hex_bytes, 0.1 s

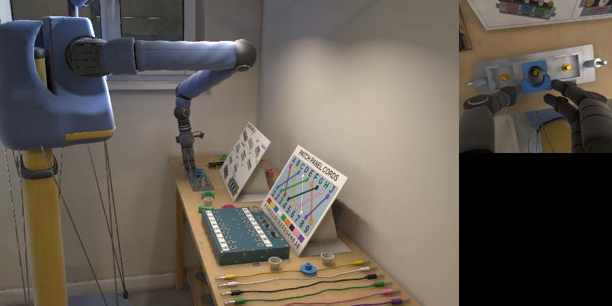R -171 633 2007, 16 99 0, 1 0 -100, 44, tips 0 -35 176, 15 37 178, -15 27 176. Base. Camera 1566, 1 27 96, 100 -2 0

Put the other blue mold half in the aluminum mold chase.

7FD7FF805800800800CD98008008008008008008007F27FA800800800
